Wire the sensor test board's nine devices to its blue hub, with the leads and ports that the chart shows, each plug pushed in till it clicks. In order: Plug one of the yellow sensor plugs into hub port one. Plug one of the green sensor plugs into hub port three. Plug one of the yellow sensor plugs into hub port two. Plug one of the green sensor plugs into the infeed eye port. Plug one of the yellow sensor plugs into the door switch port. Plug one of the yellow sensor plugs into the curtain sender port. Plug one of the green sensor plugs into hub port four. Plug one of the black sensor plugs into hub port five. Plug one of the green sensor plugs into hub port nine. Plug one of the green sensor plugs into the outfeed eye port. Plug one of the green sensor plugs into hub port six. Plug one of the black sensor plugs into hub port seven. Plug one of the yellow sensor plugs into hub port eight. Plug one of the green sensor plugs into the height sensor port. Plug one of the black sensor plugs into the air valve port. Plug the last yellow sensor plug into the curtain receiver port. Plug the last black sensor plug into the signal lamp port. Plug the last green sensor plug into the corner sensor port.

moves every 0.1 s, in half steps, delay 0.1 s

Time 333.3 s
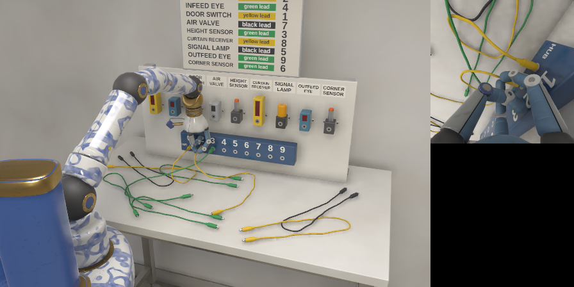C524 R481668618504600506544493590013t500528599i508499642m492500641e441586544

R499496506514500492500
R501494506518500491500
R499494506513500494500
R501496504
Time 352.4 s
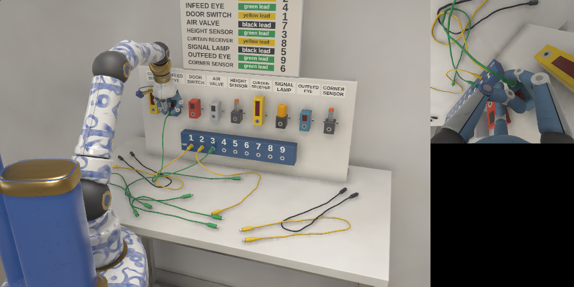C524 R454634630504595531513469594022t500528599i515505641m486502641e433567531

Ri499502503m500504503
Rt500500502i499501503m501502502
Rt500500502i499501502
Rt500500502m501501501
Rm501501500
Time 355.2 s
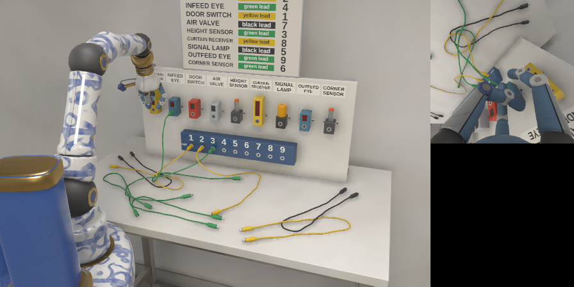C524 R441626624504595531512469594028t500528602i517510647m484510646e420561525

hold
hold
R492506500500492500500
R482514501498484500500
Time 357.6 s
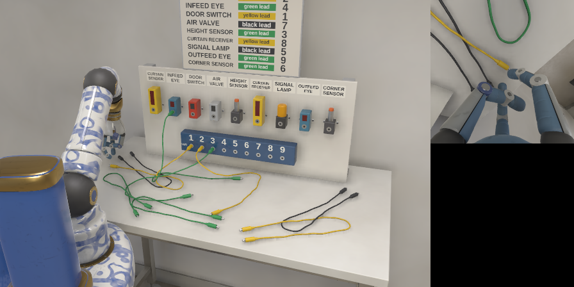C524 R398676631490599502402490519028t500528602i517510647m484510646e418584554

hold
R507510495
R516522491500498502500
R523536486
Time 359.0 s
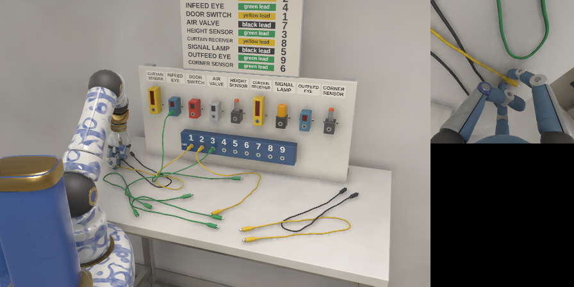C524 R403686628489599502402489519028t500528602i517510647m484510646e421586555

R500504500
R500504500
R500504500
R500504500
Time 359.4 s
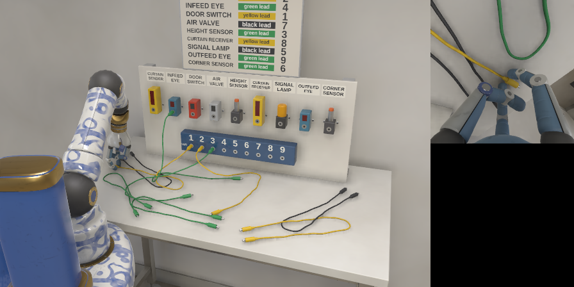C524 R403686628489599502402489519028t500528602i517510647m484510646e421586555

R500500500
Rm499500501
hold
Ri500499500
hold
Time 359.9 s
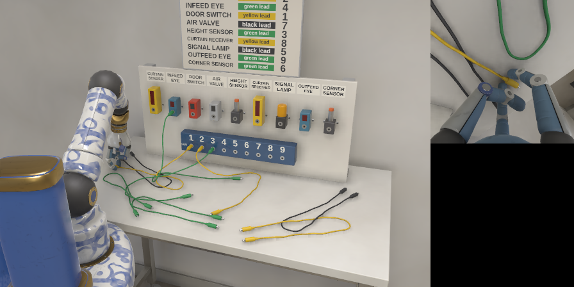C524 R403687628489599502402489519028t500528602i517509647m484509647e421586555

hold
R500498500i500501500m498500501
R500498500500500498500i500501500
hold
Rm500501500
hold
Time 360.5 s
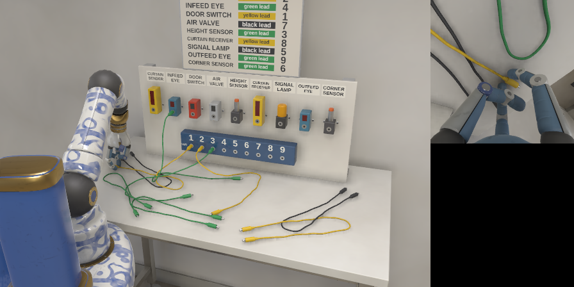C524 R403686628490599502402490519029t500528602i517510647m483509647e420586555

Rm501500499
Ri493496500m508495499
Ri485491492m515491492
Rm515492492
Ri486492491m514492491
Ri486493490m515494490
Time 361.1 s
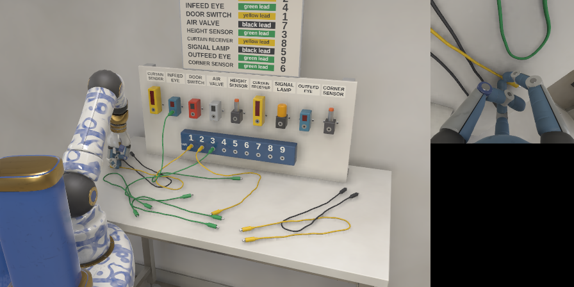C524 R403686628490599502402490519014t500528602i508503643m492503643e420586555

Ri485495490m516496490
Ri485497491m515499491
Ri485499491
Rt500500498
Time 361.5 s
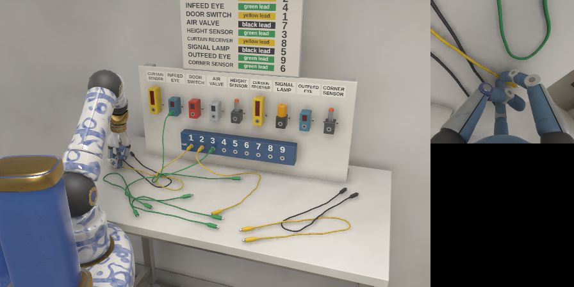C524 R403686628490599502402490519013t500528602i508500642m493499642e420586555

Rt500500497
hold
hold
hold
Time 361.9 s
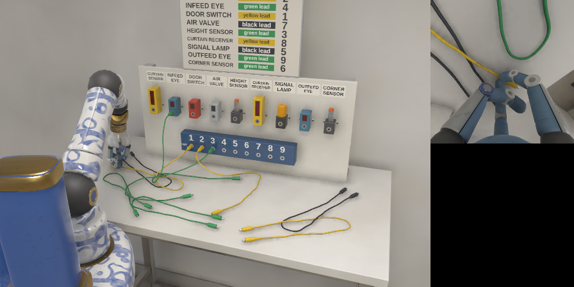C524 R403686628490599502402490519013t500528599i508500642m493499642e420586555

R500492498
R500480498500502500500
R503462496500506500500
R509444494500514500500
R521424486500526500500
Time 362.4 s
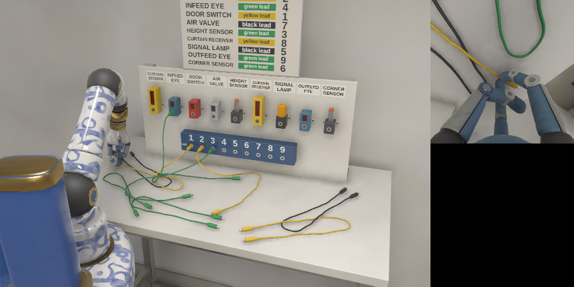C524 R403682627490599502403490520013t500528599i508500642m493499642e420584553

R531410477500540500500
R541402467498552500500
R552400461498562498500
R563404459498566498500
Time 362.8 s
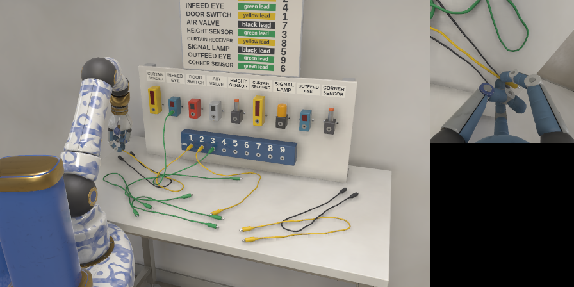C524 R408667624491599505409489541012t500528599i508500642m493500642e420573543

R569408456498568500500
R577416460496568499500
R582422463496568499500
R593432471496568499500
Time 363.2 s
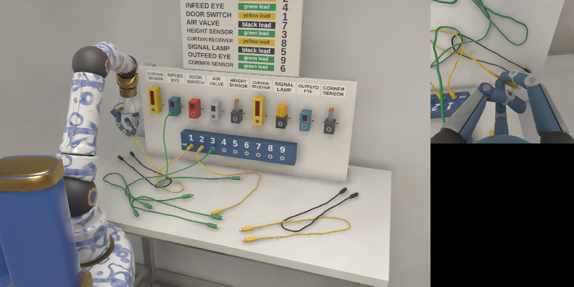C524 R423645614495600508443490582012t500528599i508500642m493500642e420563530

R600442478498570500500
R605454491496568499500
R609466504496564497500
R602484519498556498500
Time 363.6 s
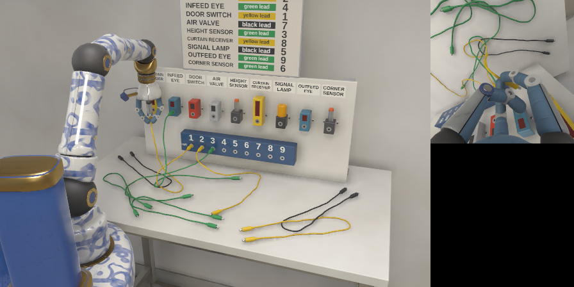C524 R444633609498600508489492599012t500528599i508500642m493500642e423561526

R590498531498546500500
R567510535498532500500
R546518535500520498500
R526516525
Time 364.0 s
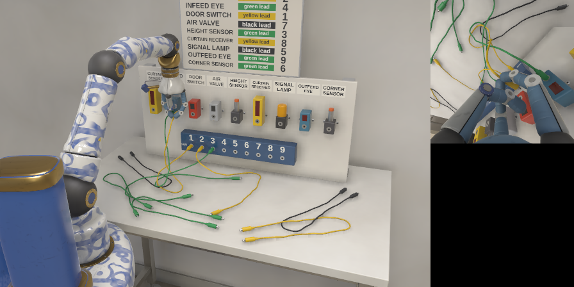C524 R463631614501600506523494597012t500528599i507500642m493500642e430569535

R511512516500504498500
R502506509
hold
hold
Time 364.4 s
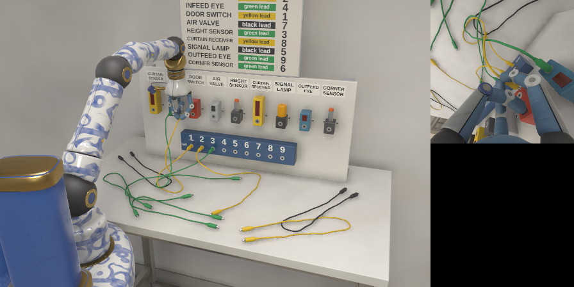C524 R466634618502600506527494596012t500528599i507500642m493500642e432573540

hold
R500500500
hold
hold
R513504505502502500500
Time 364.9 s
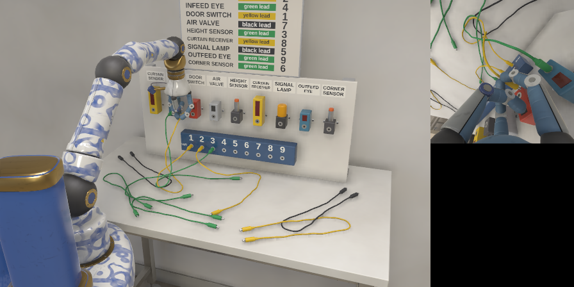C524 R466634618502600506527493596012t500528599i507500642m493500642e432573540

R525506509502504500500
R529508508500506502500
R523508506
R517506507502502500500
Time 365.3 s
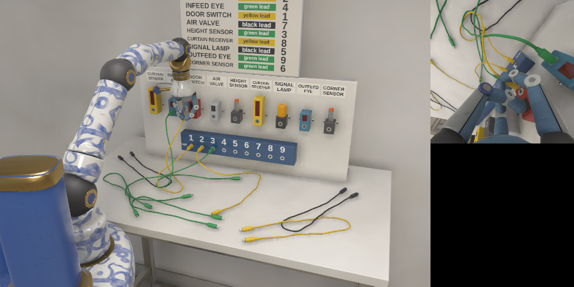C524 R471636620502600507530493595012t500528599i507500642m493500642e434575542

R511506508
R507504507
R505504507
R505500507504500499500
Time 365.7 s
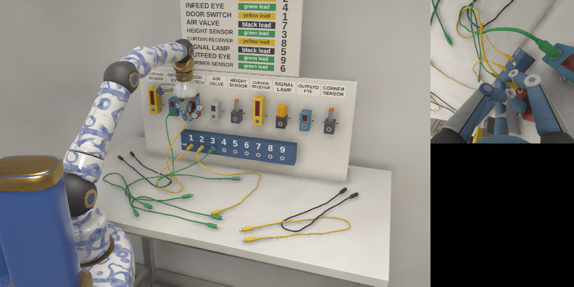C524 R473637621501600507531493595012t500528599i508500641m493500642e436577543

R503496507509500496500
R501494506515500495500
R501492506518500493500
R503494505513500494500
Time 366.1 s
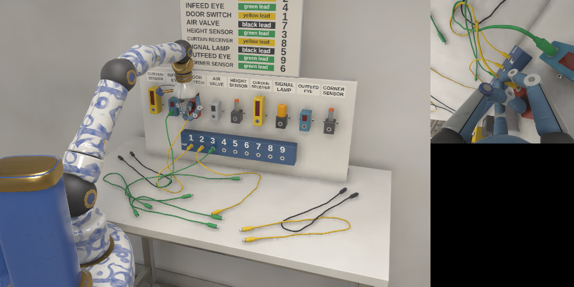C524 R473636622504599514530485594013t500528599i508498641m493497641e435575541

hold
R501498504
R501498504502500500500
hold
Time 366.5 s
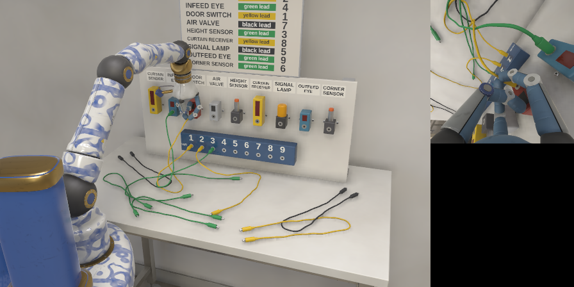C524 R473636622506598518530481593013t500528599i508497640m493497640e433572538

R501498504504500499500t500499500
R503494507513500496500
R504490509524500492500
R504492513520502494500t500500501
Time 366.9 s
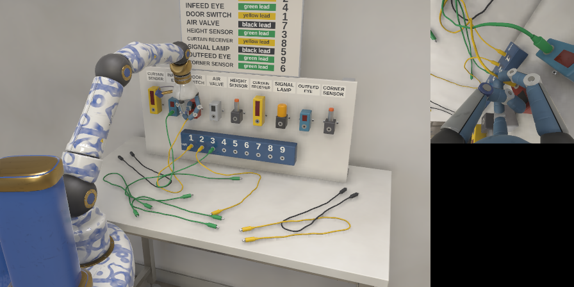C524 R473636623506597522530478593014t500527599i508496640m493496640e433570536

R503494515i485505494m514505494
R505498519t500501501
R507498518
hold
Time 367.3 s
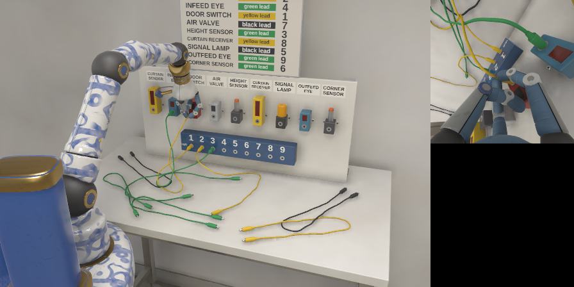C524 R474635625509595529530470591016t500528600i508494640m492493639e432568534

hold
hold
hold
R499498496
R495498485
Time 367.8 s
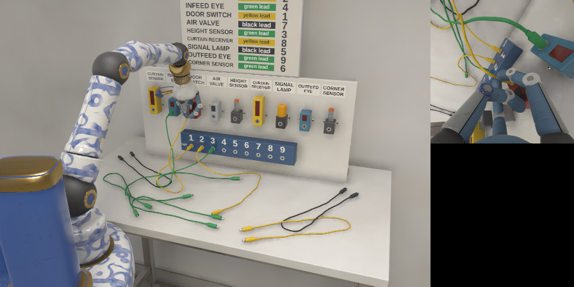C524 R474635625509595529530470590016t500528601i508494639m492493639e432569534

R495498485
hold
hold
hold
Rt500500502i505504500m495504500
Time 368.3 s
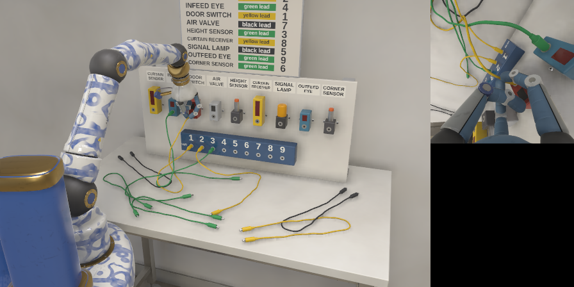C524 R473635623509595529530469590013t500528601i508501642m492500642e431566532

Ri507504500m493504500
Rt500500499i507504499m493504499
Ri508505501m492505501
Ri506505504m494505504
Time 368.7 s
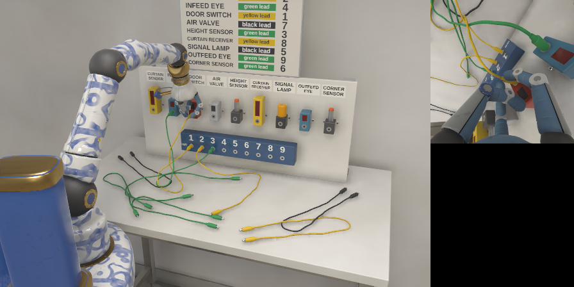C524 R473634622509595530530469590020t500528602i513504641m487504641e431566531

Ri503504504m498504504
Ri500502503
Rt500500501i499501502m501501502
hold
Rt500500502
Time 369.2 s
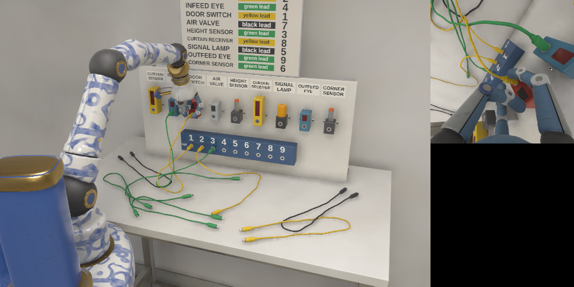C524 R473635622509595530530469590029t500528601i517509646m483509646e431566531

hold
Ri499500500m501501500
hold
R499494496
R496488487500498500500
R497480473500492500500
R501478462500482500500
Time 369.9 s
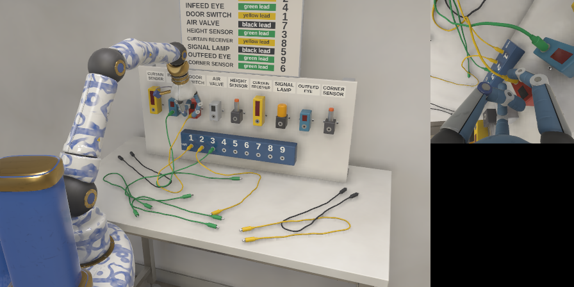C524 R473633621509595530529469591028t500528602i517509646m484510646e430565530

R508480445498468502500
R519488430496452501500
R527500420494438501500
R535512413492428500500
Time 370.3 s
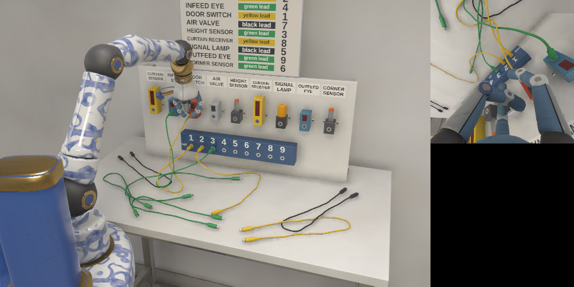C524 R475630608501595530503470595028t500528602i516509646m484510646e431561522

R537520409492422500500
R540528408492420499500
R540536408494422499500
R537546409494422497500
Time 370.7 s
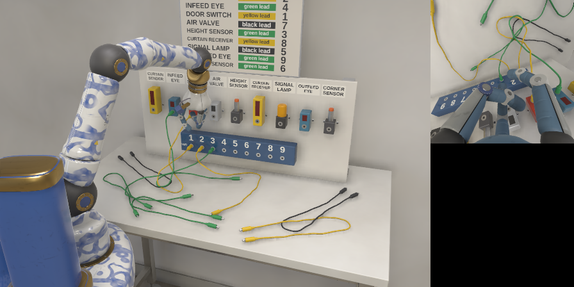C524 R482634589488597522452475584028t500528602i516509646m484510646e437560515

R537554413494422497500
R534560417495422495500
R533566425495422493500
R529568430497422493500
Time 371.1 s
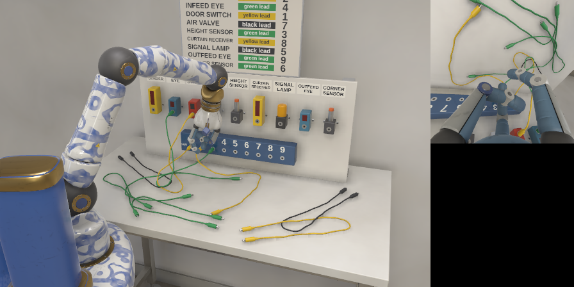C524 R490646571482598511413479546028t500528602i516509646m484510646e443561511

R528570438497422493500
R525572442500422492500
R522572447500422492500
R519568451501424492500
